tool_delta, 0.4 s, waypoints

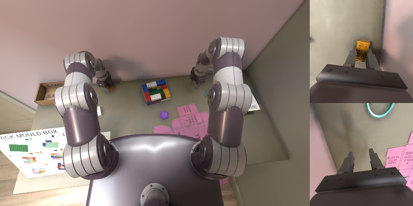R 255 775 528, 0 100 0, 29 0 -96, 46. L -315 825 535, 0 100 1, 20 -1 98, 30. Base. Head 0 63. Camera 844, 0 89 45, 100 0 0

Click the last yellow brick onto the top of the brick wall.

R500500500500500501500 L500500489500500500470 B500500500
